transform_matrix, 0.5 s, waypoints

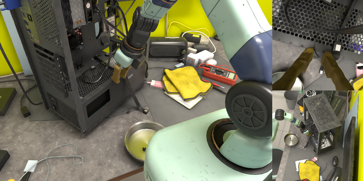R 445 96 168, 32 20 -92, 54 -84 0, 17. Camera -61 265 564, 69 -32 -65, -39 -92 3
matrix: 0.776 0.541 0.324 0.445 0.501 -0.841 0.204 0.096 0.383 0.004 -0.924 0.168; gripper: 0.017

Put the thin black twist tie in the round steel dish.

matrix: 0.777 0.540 0.323 0.439 0.501 -0.842 0.202 0.092 0.381 0.004 -0.925 0.154
